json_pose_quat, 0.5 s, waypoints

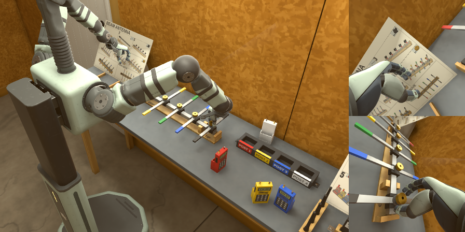R 498 -358 94, 1 -1 -100, 62 79 0, 36, tips 13 15 105, 20 64 106, 6 64 105, -8 34 55. L 515 278 166, -1 0 -100, -100 -1 1, 37, tips 13 -14 104, 20 -64 106, 5 -64 105, -9 -34 56. Base. Camera -380 -960 1031, 55 53 -65, 68 -73 -2
{"right": {"position": [0.498, -0.358, 0.094], "rotation": [0.004, 0.327, 0.945, -0.001], "gripper": 0.036, "thumb": [0.013, 0.015, 0.105], "index": [0.020, 0.064, 0.106], "middle": [0.006, 0.064, 0.105], "ring": [-0.008, 0.034, 0.055]}, "left": {"position": [0.515, 0.278, 0.166], "rotation": [0.003, 0.709, -0.705, -0.005], "gripper": 0.037, "thumb": [0.013, -0.014, 0.104], "index": [0.020, -0.064, 0.106], "middle": [0.005, -0.064, 0.105], "ring": [-0.009, -0.034, 0.056]}, "base": [0.000, 0.000, 0.000]}

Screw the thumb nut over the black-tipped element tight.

{"right": {"position": [0.495, -0.356, 0.093], "rotation": [0.003, -0.202, 0.979, -0.001], "gripper": 0.037, "thumb": [0.013, 0.014, 0.105], "middle": [0.006, 0.063, 0.106]}, "left": {"position": [0.514, 0.278, 0.166], "gripper": 0.036, "thumb": [0.013, -0.015, 0.105], "middle": [0.005, -0.064, 0.106]}}
